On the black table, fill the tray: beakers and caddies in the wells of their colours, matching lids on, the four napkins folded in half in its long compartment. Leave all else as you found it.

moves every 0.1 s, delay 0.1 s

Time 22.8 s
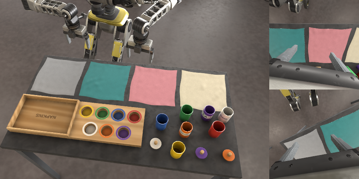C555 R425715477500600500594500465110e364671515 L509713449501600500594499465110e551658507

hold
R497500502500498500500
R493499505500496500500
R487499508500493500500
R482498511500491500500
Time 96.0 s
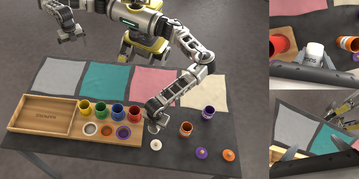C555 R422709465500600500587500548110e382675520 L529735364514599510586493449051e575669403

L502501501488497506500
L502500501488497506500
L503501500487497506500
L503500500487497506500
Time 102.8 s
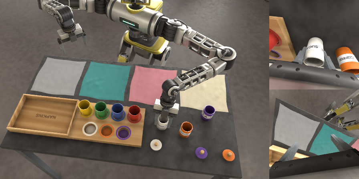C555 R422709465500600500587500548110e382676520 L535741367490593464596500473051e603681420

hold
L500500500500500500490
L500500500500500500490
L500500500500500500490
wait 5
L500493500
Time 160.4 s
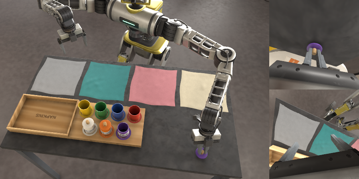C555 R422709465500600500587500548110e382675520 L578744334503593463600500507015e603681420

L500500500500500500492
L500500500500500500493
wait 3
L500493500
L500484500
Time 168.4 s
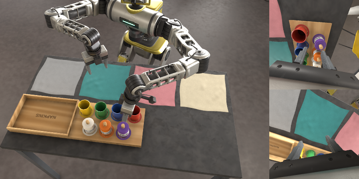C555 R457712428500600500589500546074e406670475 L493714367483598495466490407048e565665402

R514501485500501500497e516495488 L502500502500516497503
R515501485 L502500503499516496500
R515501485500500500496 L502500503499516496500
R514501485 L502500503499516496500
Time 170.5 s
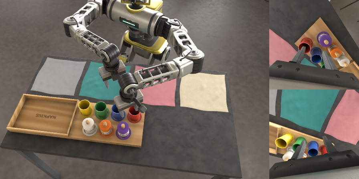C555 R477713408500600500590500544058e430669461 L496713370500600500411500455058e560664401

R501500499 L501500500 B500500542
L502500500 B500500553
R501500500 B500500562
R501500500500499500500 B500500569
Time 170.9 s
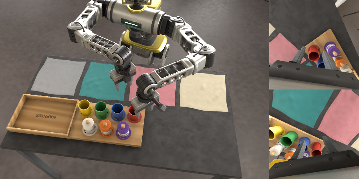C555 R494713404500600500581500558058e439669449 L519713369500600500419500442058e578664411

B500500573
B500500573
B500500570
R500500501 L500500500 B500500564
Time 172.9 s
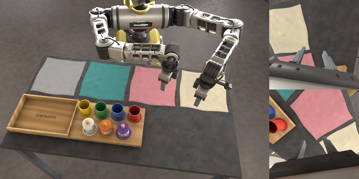C555 R540713407500600500550500586058e471670426 L577713386500600500450500413058e613664447

B500500516
B500500516
B500500516
B500500517
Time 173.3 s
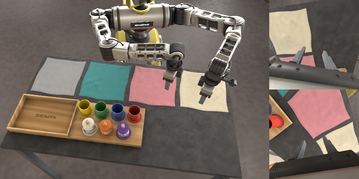C555 R545713409500600500546500589058e476670423 L583713390500600500455500411058e616664454

B500500518
B500500518
B500500518
B500500517
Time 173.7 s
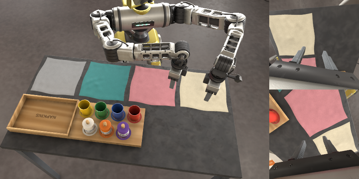C555 R550713411500600500541500591058e479670422 L589713393500600500459500409058e618664458

B500500517
B500500517
B500500517
B500500516
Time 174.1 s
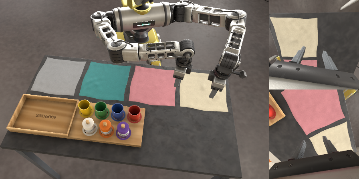C555 R555713413500600500537500593058e484670421 L595713398500600500464500407058e621664464

B500500515
B500500514
B500500513
B500500513
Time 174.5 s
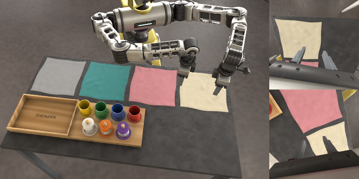C555 R560713416500600500532500595058e489670419 L601713402500600500468500405058e623664470

B500500512
B500500510
B500500508
B500500507
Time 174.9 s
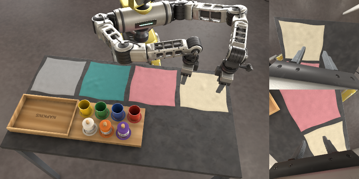C555 R563713417500600500529500596058e492670419 L604713405500600500471500404058e625664473

B500500506
B500500504
B500500502
hold
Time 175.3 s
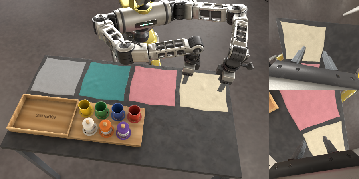C555 R564713418500600500528500596058e493670419 L605713406500600500473500404058e625664475

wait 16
R503506502500499500500 L504506504500499500500
R507512505500498500500 L508512508500498500500
R512519509500496500500 L512519513500497500500
R514524511500495500500 L515524517500495500500
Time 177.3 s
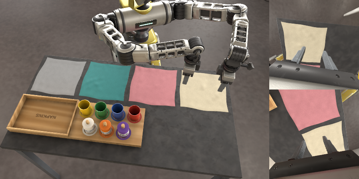C555 R566717419500600500526500597058e496672419 L608717409500600500475500403058e628666479

R516530512500495500500 L518530520500494500500
R518532513500495500500 L520533521500494500500
R515531511500495499500 L517531518500495500500
R511529508500496499500 L512528514500496500500e507508514
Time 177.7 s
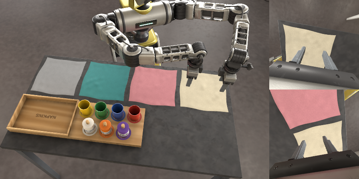C555 R573728424499600500519500598058e501678422 L614728416500600500482500402058e633671486

R507528505 L507528508
R504527503500499500500 L504527504
R502524501e502509501 L502524502
R500520500 L501519501
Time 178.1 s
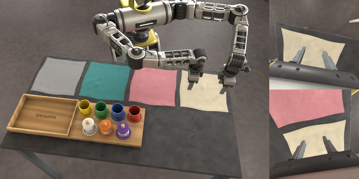C555 R576740426500600501515500599058e504684424 L618740420500600500485500401058e635675489

R500514500 L500514500
R500510500 L500510499
R500508500 L500508500
R500507500 L500507500
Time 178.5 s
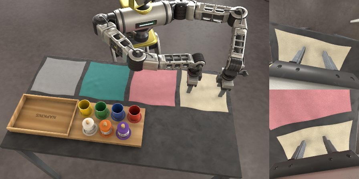C555 R576748426500600500515500599058e504688424 L618748420500600500485500401058e635678489

R500504500 L500504500
L500502500500500500497
L500502500500500500496
hold
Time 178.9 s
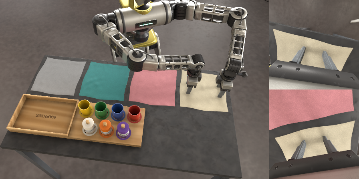C555 R576749427500600500515500599058e504688424 L618748420500600500485500401056e635679489

L500502499500500501503
hold
L500502500500500500500
hold
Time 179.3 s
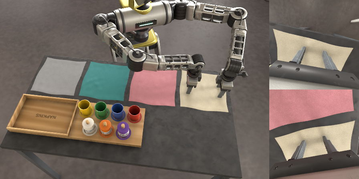C555 R576749427500600500515500599058e504688424 L618748420500600500485500401058e635679488

hold
R500501500500500500490 L500502500500500500490
R500501500500500500490 L500502500500500500490
hold
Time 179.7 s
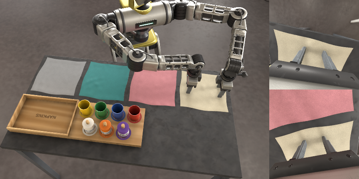C555 R576749427500600500515500599048e504688424 L618748420500600500485500401048e635679488

hold
R500501500500500500492 L500502500500500501492
hold
L500502500500500500500
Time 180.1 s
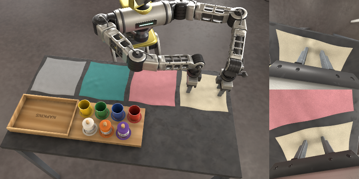C555 R576749427500600500515500599041e504688424 L618748420500600500485500401041e635679488

hold
R500501499500500500491 L500502500500500500491
hold
hold
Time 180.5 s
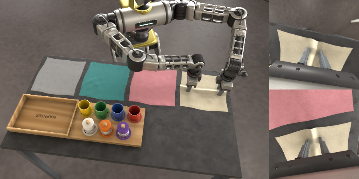C555 R576749427500600500515500599032e504688424 L618748420500600500485500401032e635679488

hold
R500501499500500500492 L500502500500500500492
hold
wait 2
R500501500500500500491 L500502500500500501490
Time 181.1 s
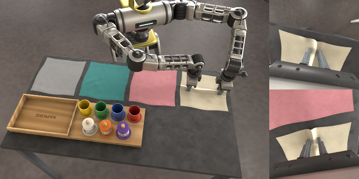C555 R576749427500600500515500599024e504688424 L618748420500600500485500401024e635679488

L500502500500500501490
L500502500500500500500
hold
R500501499500500501493 L500502500500500500494
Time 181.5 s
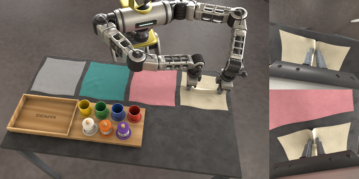C555 R576749427501600500515500599015e504688424 L618748420500600500485500401015e635679489

hold
hold
hold
R500501500500500500495 L501502500500500500495
hold
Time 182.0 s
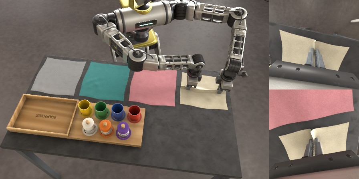C555 R576749427500600500515500599007e505688424 L618748420500600500485500401007e635679489

hold
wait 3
R499495500 L501495500
R499487500 L501488500
R499480500 L500481500
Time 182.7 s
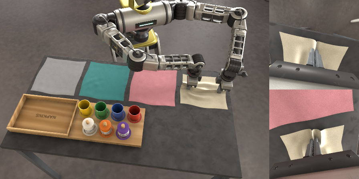C555 R577747427500600500515500599002e504687424 L618747420500600500485500401002e635678489

R499478500 L500477500e499488501
R500477500 L501476500
R500477500 L500476500
R500476500 L500477500
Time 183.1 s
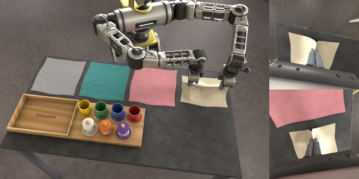C555 R576739426500600500515500599002e504683424 L618739420500600500485500401002e635675490

R500477500 L500477500
R500477500 L500477500
R500477500e499485502 L501476500
R500476500 L500476500
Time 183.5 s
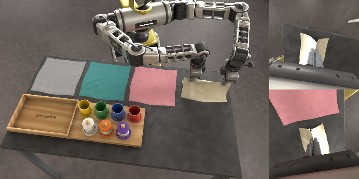C555 R577727426500600500515500599002e505676425 L618727420500600500485500401002e635671491

R499477500 L500477499
R499478500 L500478500
R500478499 L500478500
R500482500 L500482500
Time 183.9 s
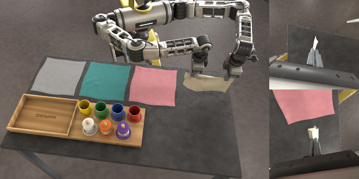C555 R576717426500600500515500599002e505671426 L618717420500600500485500401002e634668490

R500488501 L501488500
R500494500 L501494500
R500498500 L500498499
hold
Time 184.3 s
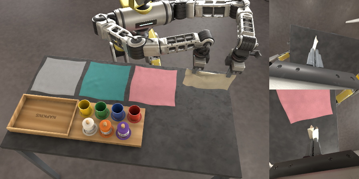C555 R577712426500600500515500599002e505670427 L618713420500600500485500401002e634667490

L500500500
hold
hold
hold
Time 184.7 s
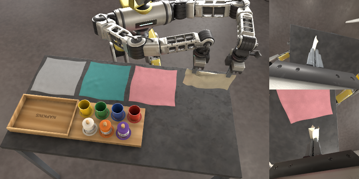C555 R577713427500600500515500599002e505670427 L618713420500600500485500401002e634667490

hold
hold
hold
hold
